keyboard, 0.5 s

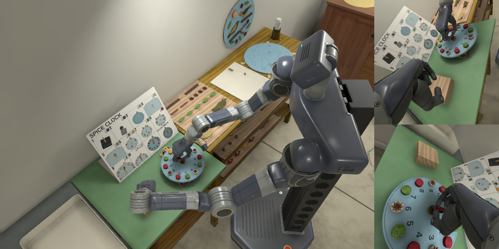R -104 1231 778, 0 100 -1, -93 0 -37, 2, tips 17 35 106, 18 58 109, 6 45 62, -11 43 56, -22 42 51. L -216 1139 540, 0 100 0, 6 0 -100, 9, tips 17 -30 106, 18 -64 108, 7 -44 74, -10 -40 66, -21 -39 60. Base. Camera 1296, -5 77 63, 100 7 0

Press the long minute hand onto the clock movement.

R> d1 f14 w1 e1 x2 L> d1
